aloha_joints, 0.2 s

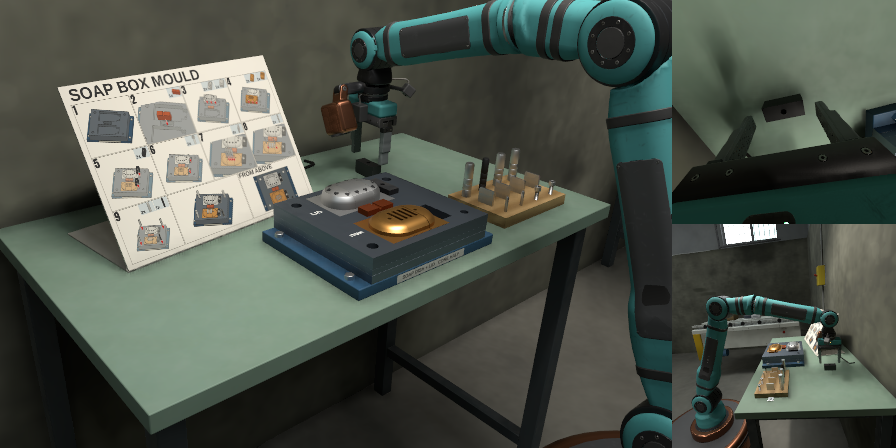R joints 8 16 89 0 75 -88, 809 -111 873, 1 0 -100, -98 17 -1, 84. Camera -72 929 1332, 62 -66 -42, -72 -69 3
[0.148, 0.285, 1.546, -0.001, 1.300, -1.543, 0.76]

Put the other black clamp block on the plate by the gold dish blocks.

[0.148, 0.292, 1.568, -0.001, 1.272, -1.543, 0.76]
